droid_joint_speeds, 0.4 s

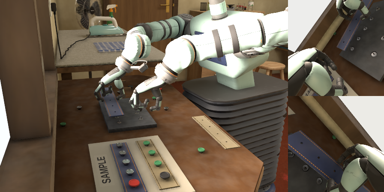R joints 111 6 -72 52 81 -100 111, 649 133 65, 0 0 -100, 99 -17 0, 26, tips 12 13 91, 13 66 92, 6 38 53. L joints 116 91 -104 106 105 -43 27, 600 304 84, 0 0 -100, -91 42 0, 11, tips 15 -23 90, 15 -56 92, 5 -37 62. Torso joints 102. Base. Camera 927 990 406, -40 -85 -34, -91 42 0

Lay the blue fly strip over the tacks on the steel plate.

[-0.07, 0.09, -0.02, 0.23, -0.06, 0.03, 0.19, 0.87, 0.000, 0.000, 0.000, 0.000, 0.000, 0.000, 0.000, 0.000, 0.000, 0.00, 0.00, 0.00, 0.00, 0.00, 0.00, 0.00, 0.87, 0.000, 0.000, 0.000, 0.000, 0.000, 0.000, 0.000, 0.000, 0.000, 0.000, 0.000, 0.000, 0.000]
